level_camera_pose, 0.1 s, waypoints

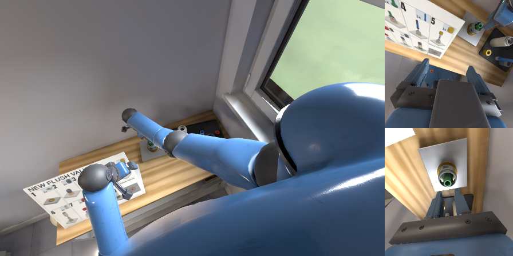R -249 793 461, 19 98 6, -32 0 95, 29. L -285 641 196, -7 94 34, 81 -14 57, 94. Base. Camera 949, 0 83 55, 100 0 0
R438698365519598506468500595029 L429660299493594534581486557094 B500500500

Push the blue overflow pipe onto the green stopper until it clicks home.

R446697367519598507467500595042
